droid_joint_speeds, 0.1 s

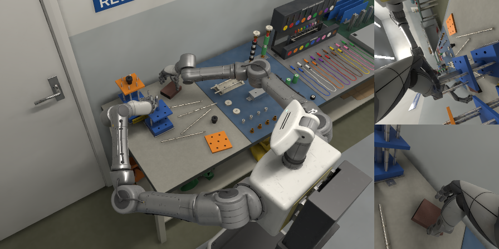R joints 80 35 -83 62 67 -47 44, 874 -148 58, 0 0 -100, 98 19 0, 80, tips 11 3 134, 25 99 135, 7 99 136, -11 100 131. L joints 55 43 -26 87 119 -65 -127, 739 81 215, 62 -71 -34, 75 66 -1, 0, tips 18 -43 123, 19 -59 124, 7 -48 68, -11 -47 60. Torso joints 639. Base. Camera -166 670 1362, 46 -42 -78, -67 -75 1

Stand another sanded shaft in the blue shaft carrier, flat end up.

[0.00, 0.00, 0.00, 0.00, 0.00, 0.00, 0.00, 0.22, 0.000, 0.000, 0.000, 0.000, 0.000, 0.000, 0.000, 0.000, 0.000, 0.000, 0.000, 0.000, 0.00, 0.00, 0.00, 0.00, 0.00, 0.00, 0.00, 0.99, 0.000, 0.000, 0.000, 0.000, 0.000, 0.000, 0.000, 0.000, 0.000, 0.000, 0.000, 0.000, 0.000, 0.000, 0.000, 0.00]
